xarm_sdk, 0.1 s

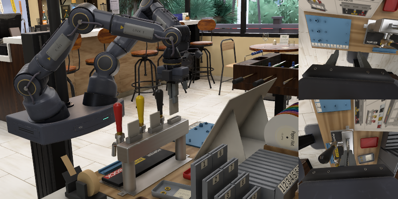R 543 66 245, 0 0 -100, 100 1 0, 4. L 447 247 241, 0 0 -100, 0 -100 0, 60. Base. Camera 1292 -952 579, -63 74 -25, 77 64 -4
right.set_servo_cartesian([542.6, 66.2, 245.1, -179.8, 0.0, 90.4])
right.set_gripper_position(30)
left.set_servo_cartesian([447.3, 247.4, 240.7, 180.0, 0.0, 0.1])
left.set_gripper_position(463)
base.move(0.0, 0.0, 0.0)

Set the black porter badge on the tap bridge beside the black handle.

right.set_servo_cartesian([542.6, 66.4, 232.5, -179.8, 0.1, 90.4])
right.set_gripper_position(0)
base.move(0.1, 0.0, 0.0)
